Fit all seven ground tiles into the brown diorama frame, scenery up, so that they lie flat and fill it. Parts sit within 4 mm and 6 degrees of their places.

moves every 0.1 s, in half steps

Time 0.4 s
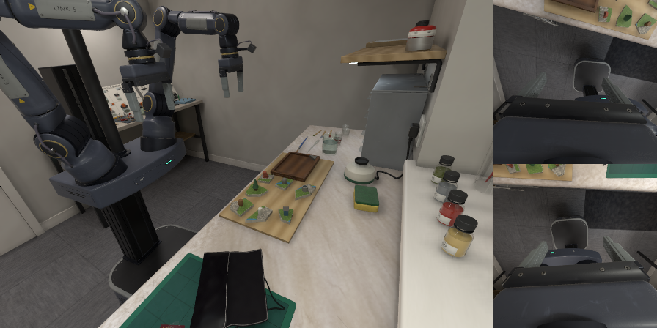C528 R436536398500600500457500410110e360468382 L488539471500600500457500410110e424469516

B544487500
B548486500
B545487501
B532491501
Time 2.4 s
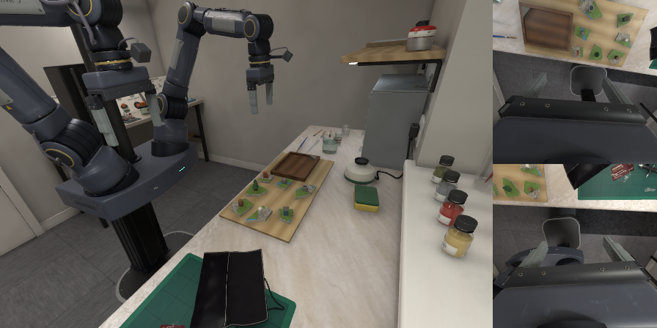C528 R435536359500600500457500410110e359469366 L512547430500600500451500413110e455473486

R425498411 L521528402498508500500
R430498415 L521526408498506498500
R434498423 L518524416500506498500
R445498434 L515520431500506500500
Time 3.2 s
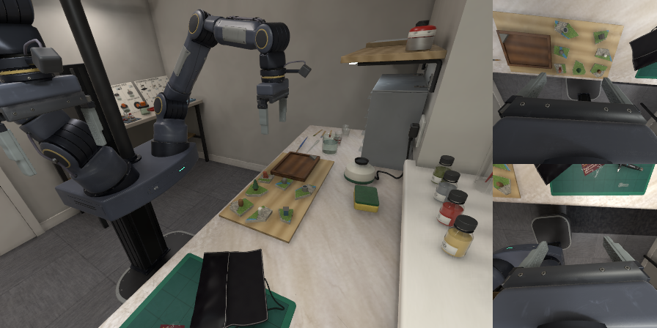C528 R417536336500600500457500410110e347471371 L517554406500600500446500416110e468483465

hold
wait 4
R498498504 L498498504
hold
hold
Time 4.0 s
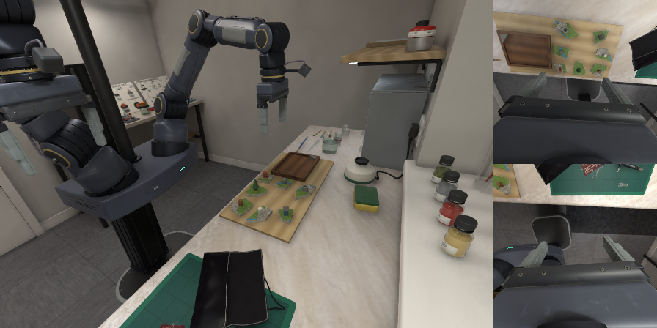C528 R417536336500600500457500410110e347471371 L517554406500600500446500416110e468482466

hold
L496504498500496500460
L493514492500488498460
L486534479500470498460
L480554467500452500500
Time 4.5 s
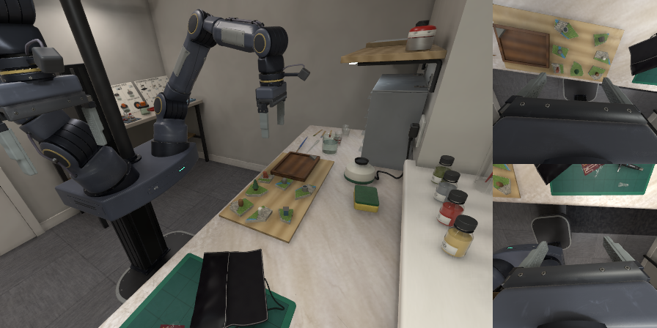C528 R417536337500600500457500410110e347471371 L516558404500600500455500411109e467483464

L475570458500436500460
L470582448500426500460
L468586446500422500460
L468586446498420500460
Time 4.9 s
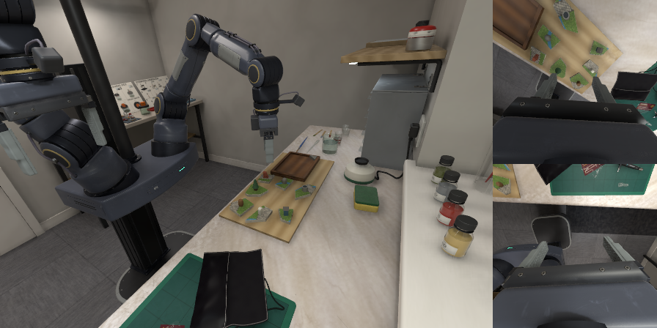C528 R417536336500600500457500410110e347471371 L510575393500600501505501400063e467487452

L468586446498420498460
L468584448500422498500
L471576454500430500500
R500498502 L477562462498442500500
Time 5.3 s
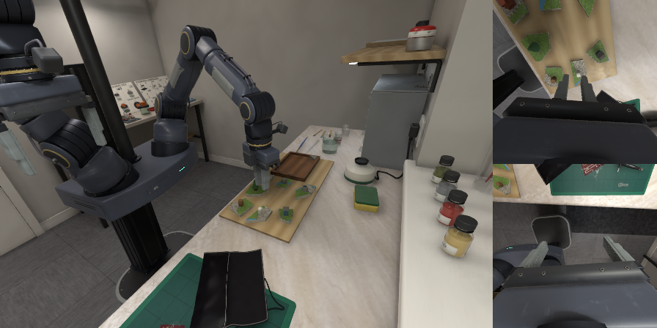C528 R417536336500600500457500410110e347471371 L504593382500600501558501419023e465495437

L486540475498462498500
L491520489498480498500
L496506496
L498500502500498500500
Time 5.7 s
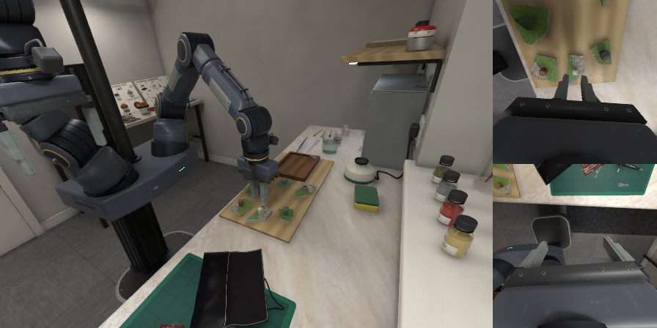C528 R417536336500600500457500410110e347471371 L502599378501600500573500431023e463498432

hold
R498498502
L500500502
L500510502
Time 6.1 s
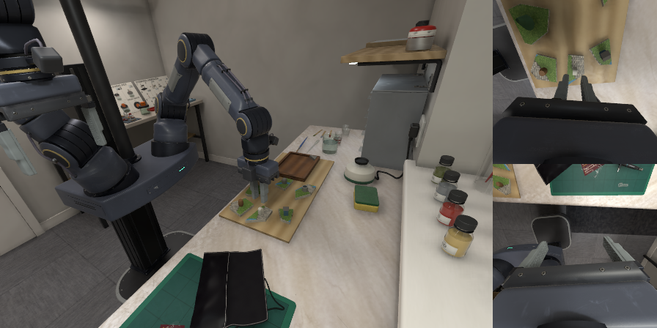C528 R417536336500600500457500410110e347471371 L502599378500600500573500431023e463499432

L498524502
L498538502
L498544502
L500540502
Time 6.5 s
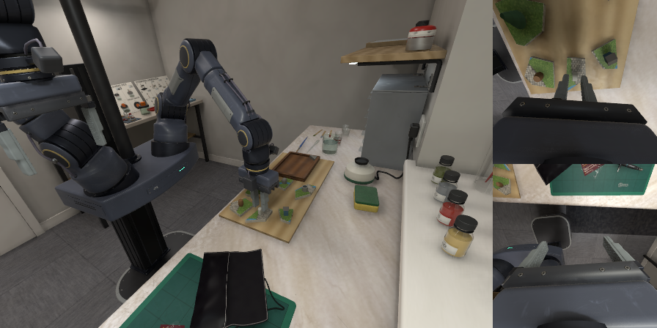C528 R417536336500600500457500410110e347471371 L502608378500600500573500431023e465502430

L500530502498500500500
L498518502
L498510502
hold
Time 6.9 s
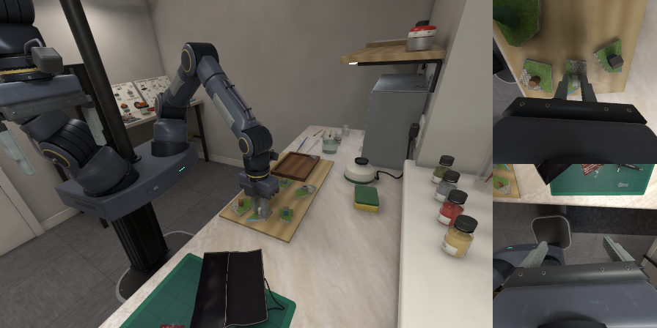C528 R417536336500600500457500410110e347471371 L502612378500600500573500431023e466505429

L500500502
hold
hold
L498498502500500500477
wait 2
L500498502
hold
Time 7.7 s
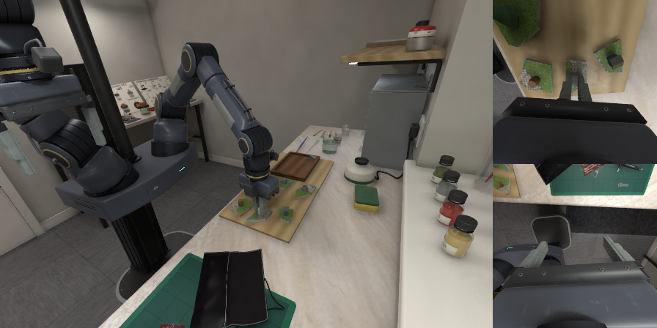C528 R417536336500600500457500410110e347471371 L502612378500600500573500431009e466505428

hold
L500494504500502500500
L503486508500508500500
L511470517500522500500
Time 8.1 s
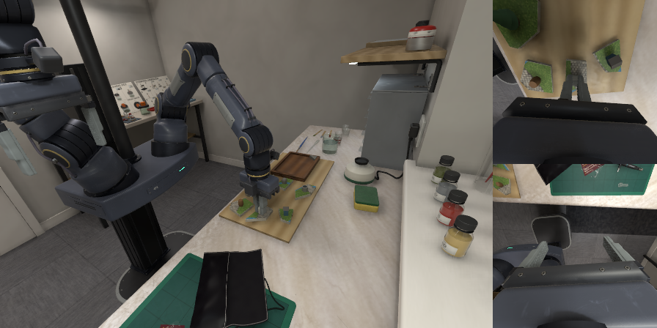C528 R417536336500600500457500410110e347471371 L502611378500600500571500429009e466504429

L520450529500540502500
L529448540500558502500
L538460551500572500500
L540480555500578500500
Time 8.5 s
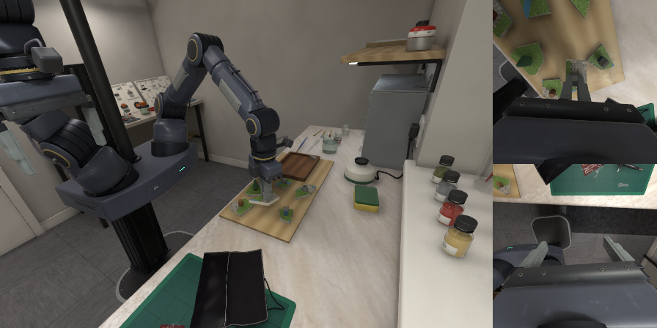C528 R417536336500600500457500410110e347471371 L508602386500600500538500407009e470499439

L540490555500582500500
L538498553500580500500
L542498555500582500500e540508555
L540498553500580500500
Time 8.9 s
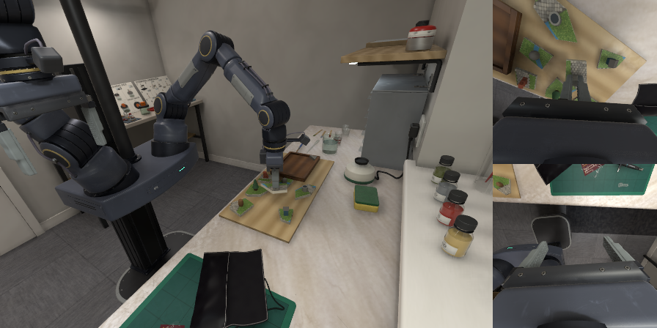C528 R417536336500600500457500410110e347471371 L517601397500600500478500402009e478499450

L542498555500582500500
L540500555500582500500
L538500553500580500500
L540498553500580500500
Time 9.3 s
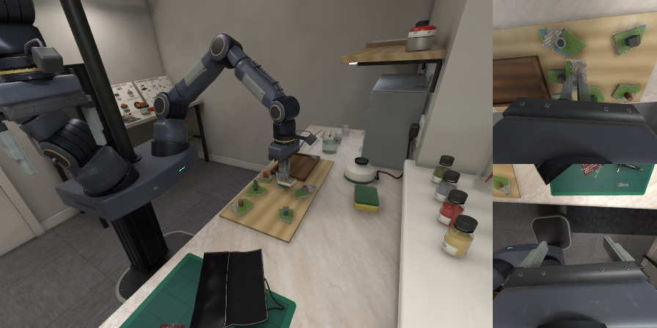C528 R417536336500600500457500410110e347471371 L525601408500600500431500427009e484501461

L540498555500580500500
L540502555500582500500
L540508555500582500500
L540512553500580500500
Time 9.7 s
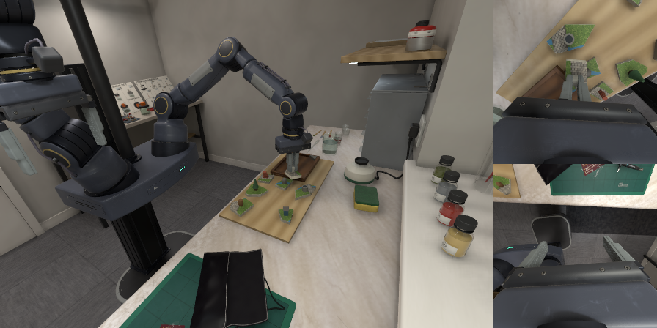C528 R417536336500600500457500410110e347471371 L534601419500600500402500479009e489505471

L540514555500582500500
L538512549498576500500
L531512544498568500500
L525510534500550498500
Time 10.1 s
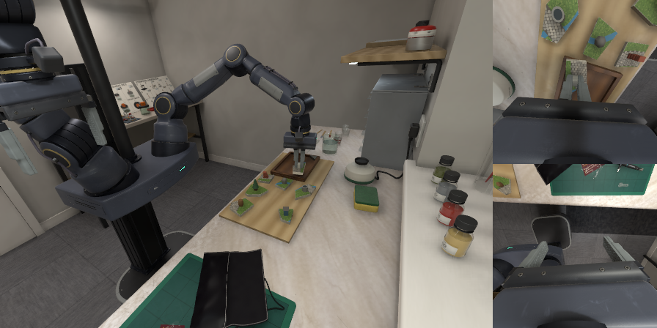C528 R417536336500600500457500410110e347471371 L543604431499600500409499541009e493510479

L514506521500530498500
L507500508500516500500
hold
L498498502
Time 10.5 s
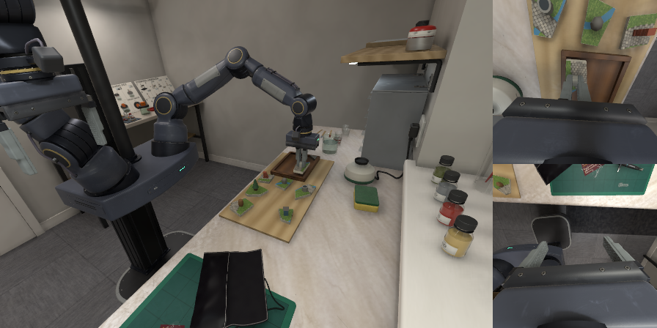C528 R417536336500600500457500410110e347471371 L545605434499600500416499555009e494512481

hold
hold
L498502500
L498506500
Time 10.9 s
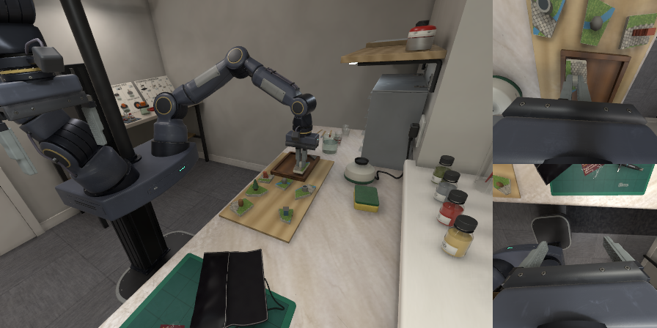C528 R417536336500600500457500410110e347471371 L545605434500600500416499555009e494512481

L500508502
L500508502
L498510500
L498510500
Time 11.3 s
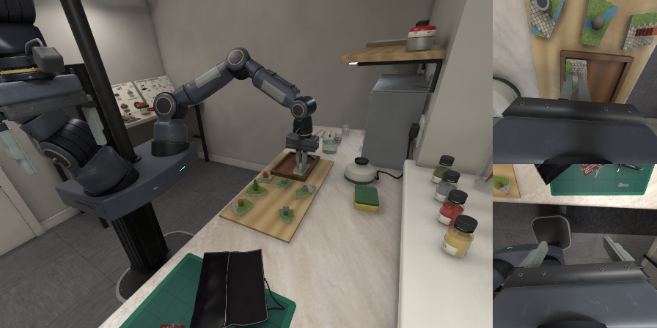C528 R417536336500600500457500410110e347471371 L545608434500600500416499554009e494513481

L498508498
L500506496
L500504496
L498504500
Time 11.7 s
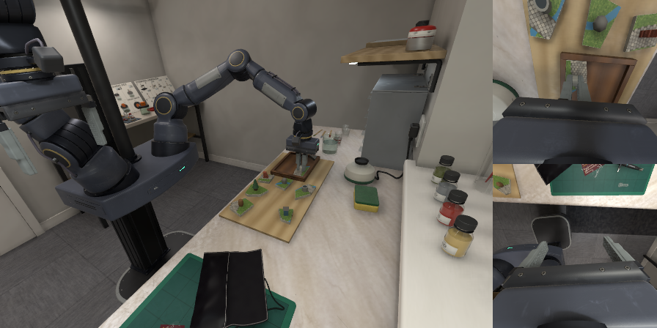C528 R417536336500600500457500410110e347471371 L545610433499600500416499555009e495514480

hold
hold
L498500500500500500521
hold
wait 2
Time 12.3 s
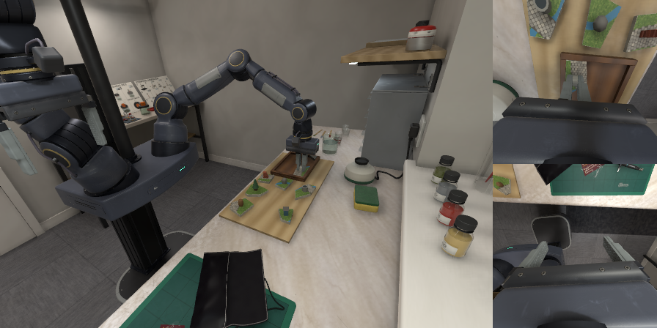C528 R417536336500600500457500410110e347471371 L545610433500600500416500555009e495514480

hold
L500500502
hold
hold
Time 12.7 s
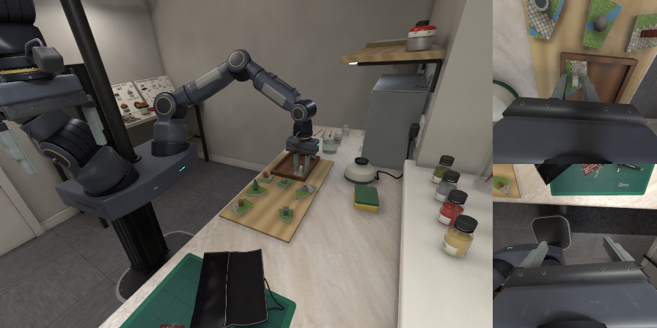C528 R417536336500600500457500410110e347471371 L545610433500600500416500555030e495515480

L498484500
L498460500
L496442496
L493440490500498500500e488478505
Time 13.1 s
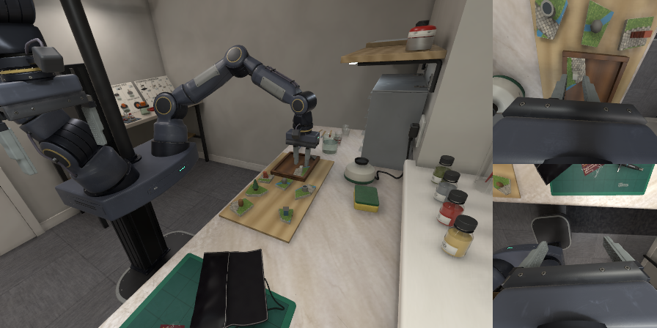C528 R417536336500600500457500410110e347471371 L545603433500600500416500555030e493511481

L486454471500494500500
L474478444500488500500
L462494417500482500500
L455500399500478500500
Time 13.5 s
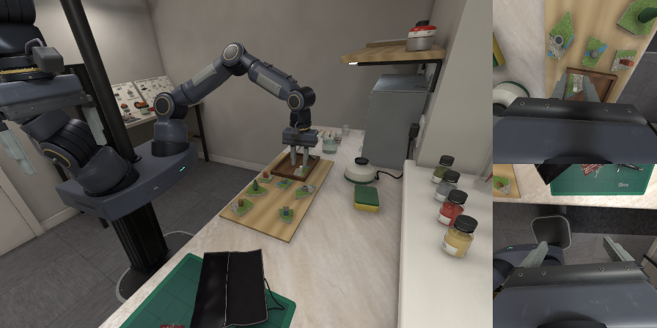C528 R417536336500600500457500410110e347471371 L541598422500600500412500547030e491509475

L450500387500478500500
L450500387500478498500
L450502389500476498500
L450504391498476500500
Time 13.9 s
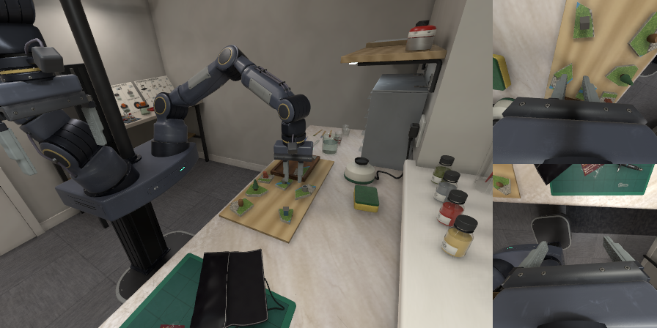C528 R417536336500600500457500410110e347471371 L530598397500600500405500531030e489511457

L452504397498478500500
L457502409500482500500
L469502432500486500500
L481500459
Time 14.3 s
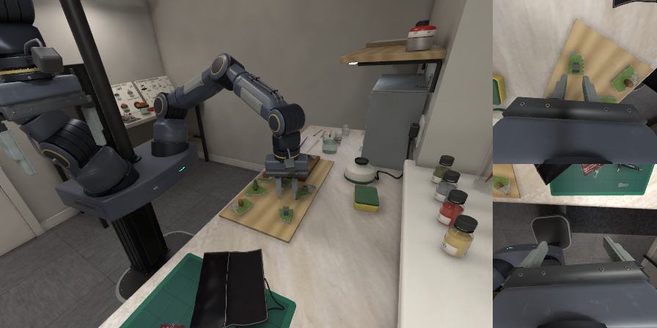C528 R417536336500600500457500410110e347471371 L521599377500600500402500518030e484516442

L493500484498496500500
hold
hold
hold
L498510504
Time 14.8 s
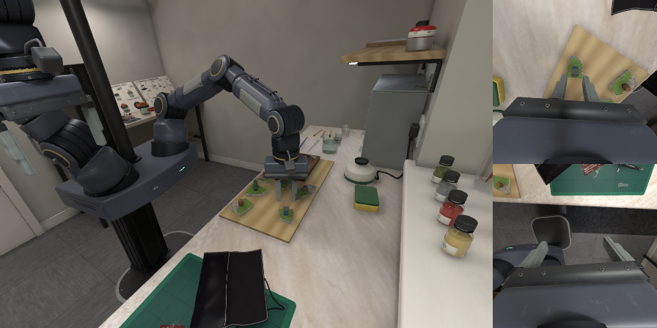C528 R417536336500600500457500410110e347471371 L521599375500600500401500516030e483517440

L498524504500502500500
L500536504
L500542502
L500542502500500498500
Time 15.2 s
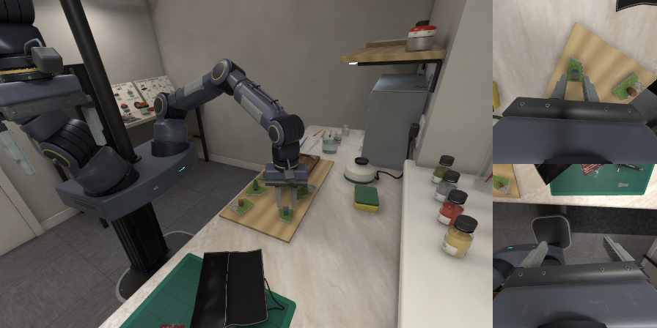C528 R417536336500600500457500410110e347471371 L521605375500600500401500517030e484520439

L500530502
L498518502
L498510502
hold
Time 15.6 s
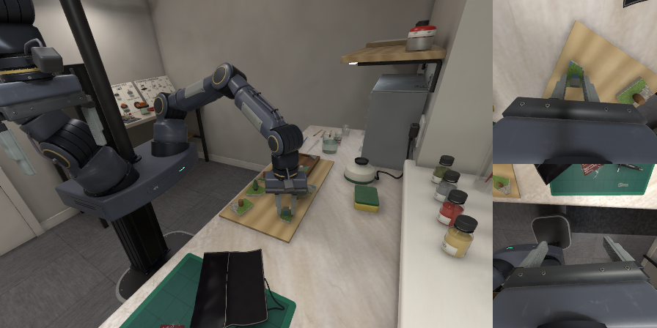C528 R417536336500600500457500410110e347471371 L520612375501600500401501517030e485523439

hold
L500498502
hold
L498498502500500500470
L498498502
hold
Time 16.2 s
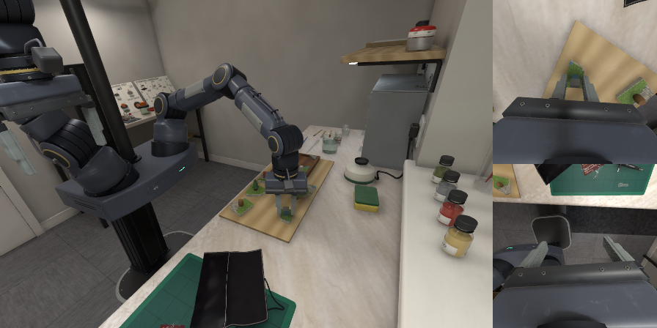C528 R417536336500600500457500410110e347471371 L521612375501600500401501517021e485523438

hold
hold
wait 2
L500498506500494500500
L501494514500486502500
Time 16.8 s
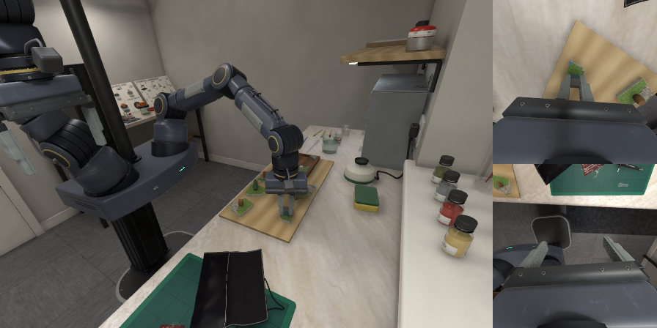C528 R417536336500600500457500410110e347471371 L521612375501600500401500516016e485523439

L506488530500468502500e510488523
L509482543500448500500
L512478555500432500500
L513474563500424500500
